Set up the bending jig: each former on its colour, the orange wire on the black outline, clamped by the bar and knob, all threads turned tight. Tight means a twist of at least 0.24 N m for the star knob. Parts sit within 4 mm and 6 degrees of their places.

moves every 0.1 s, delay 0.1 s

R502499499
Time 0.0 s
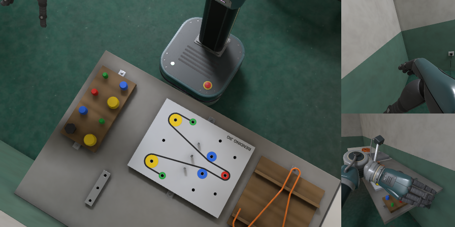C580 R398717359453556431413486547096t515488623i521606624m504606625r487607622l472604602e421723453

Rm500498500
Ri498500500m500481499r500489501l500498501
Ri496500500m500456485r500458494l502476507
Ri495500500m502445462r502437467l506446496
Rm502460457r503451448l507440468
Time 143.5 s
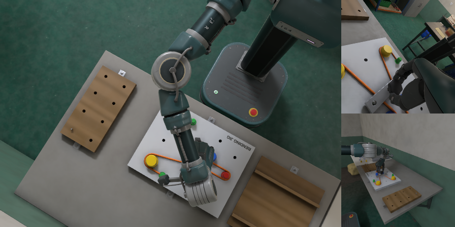C580 R517776264499600501506499600028t515525624i524568625m506568625r490543556l478542551e498708313

R501502500
hold
R500502500
R500501500
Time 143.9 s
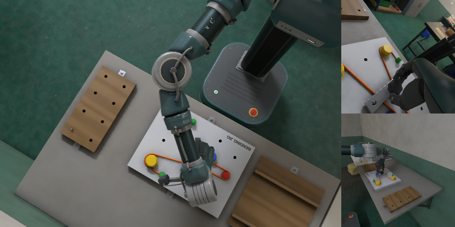C580 R517776264499600501506499600028t515525624i524568625m506568625r490543556l478542551e498708313

R500500499
R501500499
R501499499
R502498498
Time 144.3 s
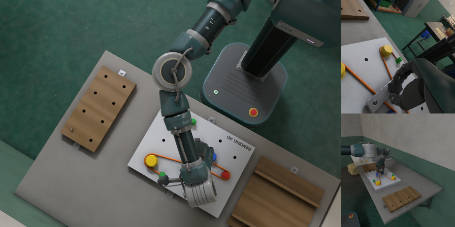C580 R517776264499600501506499600028t515525624i524568625m506568625r490543556l478542551e499708313

R502499498
R501501500
R501502502
R501502502
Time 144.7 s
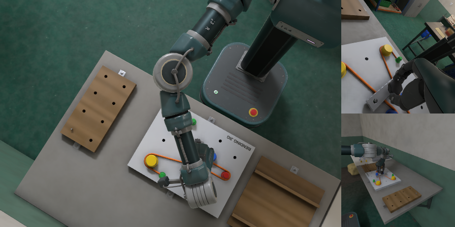C580 R517776263499600501506499600028t515525624i524568625m506568625r490543556l478542551e499708313

hold
R500501502
R499500501
hold
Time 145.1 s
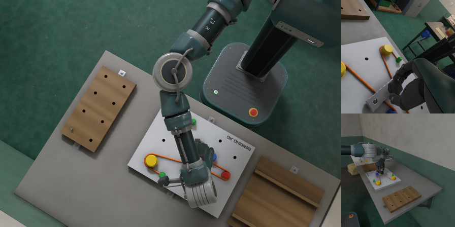C580 R517776263499600501506499600028t515525624i524568625m506568625r490543556l478542551e499708313

R500500501
R500499501
hold
R500500500t502515497i499491498m499492497
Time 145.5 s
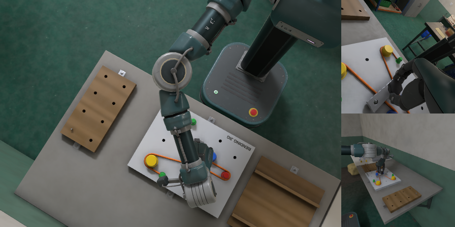C580 R516776263499600501506499600028t515525624i524568625m506568625r490543556l478542551e499708313

R501501500
R501502501
R502502501
R502502500
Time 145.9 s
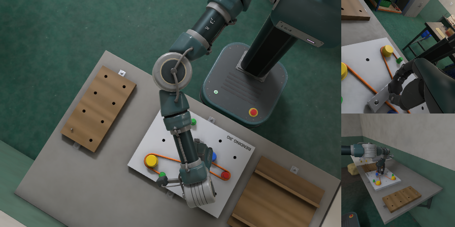C580 R516776263499600501506499600028t515524624i524567625m505567624r490543556l478542551e499708313

R502501500
R501500502
Rt501516496i499492498m500494498
R502499501
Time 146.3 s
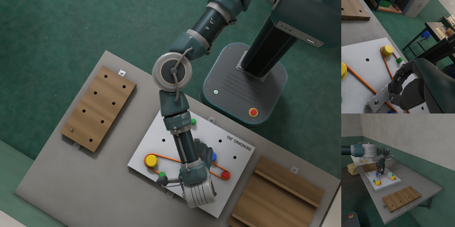C580 R516776264499600501506499600028t515524624i524567625m505567624r490543556l478542551e499708313

R502498502
R501499503
R501498503
hold
